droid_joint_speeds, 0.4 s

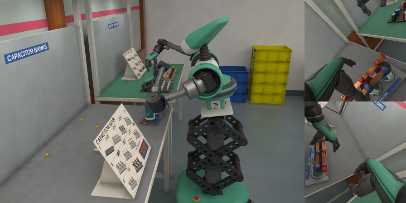R joints 60 81 -26 118 100 -77 -4, 448 -278 281, 1 1 -100, 76 64 2, 17, tips 15 25 124, 15 69 126, 6 44 74, -10 40 66, -21 39 59. L joints 75 18 -66 122 42 -101 64, 412 -66 182, -1 -1 -100, -94 34 0, 96, tips 15 10 124, 24 -104 125, 6 -106 125, -10 -40 66, -21 -39 60. Torso joints 213. Base. Camera 85 1673 784, 17 -92 -36, -98 -17 -3

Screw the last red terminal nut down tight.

[0.00, 0.00, 0.00, 0.00, 0.00, 0.00, 0.00, 0.82, 0.000, 0.000, 0.000, 0.000, 0.000, 0.000, 0.000, 0.000, 0.000, 0.000, 0.000, 0.000, 0.000, 0.000, 0.000, 0.01, 0.01, 0.02, 0.01, 0.02, -0.02, 0.00, 0.37, 0.000, -0.044, 0.001, 0.000, 0.041, 0.001, 0.000, 0.044, 0.000, 0.000, 0.000, 0.000, 0.000, 0.000, 0.000, 0.000, 0.000, 0.000, 0.000]
